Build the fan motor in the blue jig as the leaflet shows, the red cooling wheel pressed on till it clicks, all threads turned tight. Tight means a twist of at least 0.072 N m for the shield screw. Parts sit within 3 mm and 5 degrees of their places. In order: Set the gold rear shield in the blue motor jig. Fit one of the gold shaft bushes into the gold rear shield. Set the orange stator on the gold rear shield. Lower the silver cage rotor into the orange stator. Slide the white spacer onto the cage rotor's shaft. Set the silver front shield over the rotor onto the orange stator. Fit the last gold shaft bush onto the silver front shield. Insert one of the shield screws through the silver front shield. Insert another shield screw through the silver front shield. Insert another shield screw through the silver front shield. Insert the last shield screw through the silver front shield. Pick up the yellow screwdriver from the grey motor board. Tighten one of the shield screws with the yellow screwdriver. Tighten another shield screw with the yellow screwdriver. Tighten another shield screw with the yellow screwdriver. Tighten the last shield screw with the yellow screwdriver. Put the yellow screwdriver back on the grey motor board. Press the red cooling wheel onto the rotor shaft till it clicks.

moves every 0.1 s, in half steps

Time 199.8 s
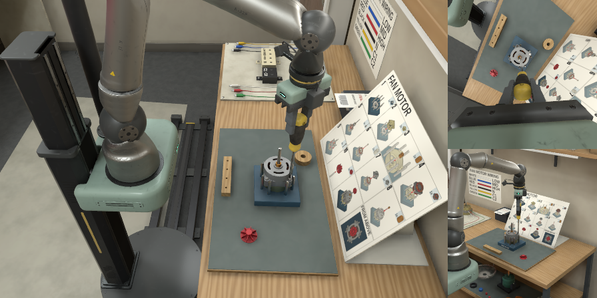C544 R538638409499600502581500558031e456558436

R498498499500486500500
hold
hold
R502500501
R503502499
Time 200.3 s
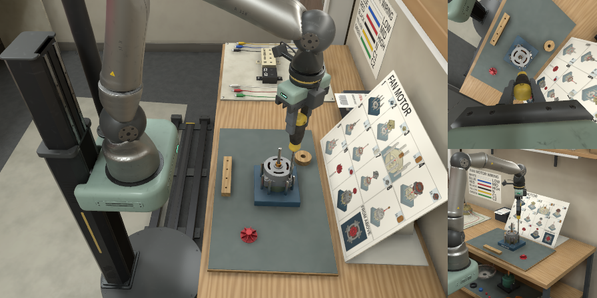C544 R538637409499600502580500560031e455558436

R503508499
R500510500500502500500
R500506500500518500500
R502504501500542500500e505502510
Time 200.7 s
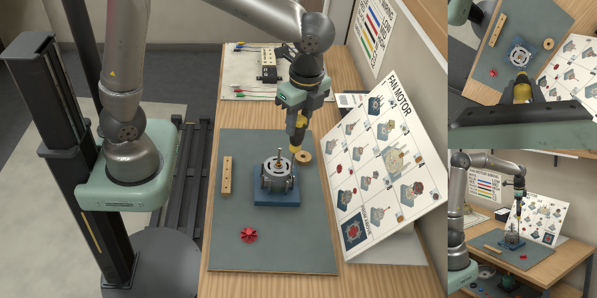C544 R538638409499600502586499552031e456558436

R502504501500574500500
R503504503500602500500
R504504501500614500500
R504504499500616500500
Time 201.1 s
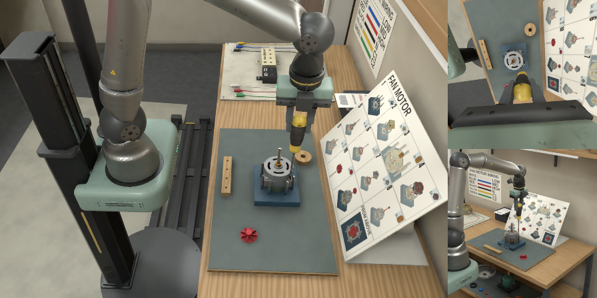C544 R539638409501600501598499478031e456558438

R504506499500616500500e507502517
R503506499500618500500
R503506499500618500500
R501506496501616498500e507504522
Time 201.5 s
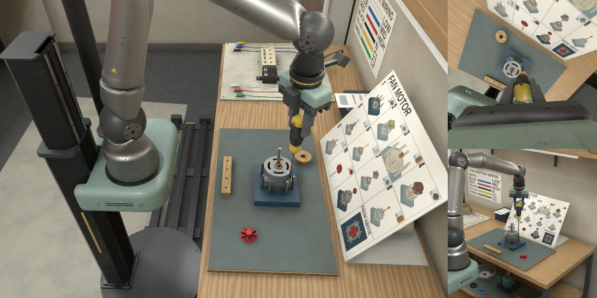C544 R540638408502600500545499411031e457558441

R501506496500616500500
R503506499500618500500
R501506498500618500500e515510535
R499506497500616500500
